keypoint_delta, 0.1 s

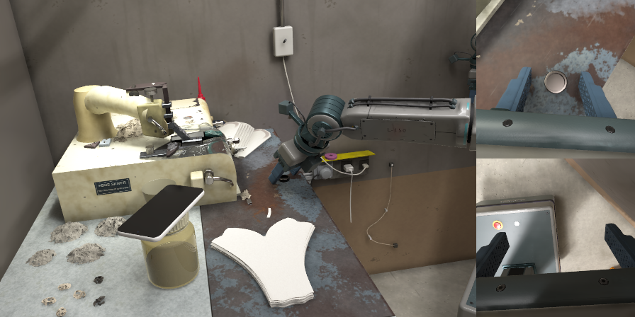R 774 472 1420, 0 100 0, 61 0 80, 110. L 73 436 896, -38 78 49, 79 0 61, 54. Camera 1212, -3 40 92, 100 8 0

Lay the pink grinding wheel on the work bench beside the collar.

L500499500
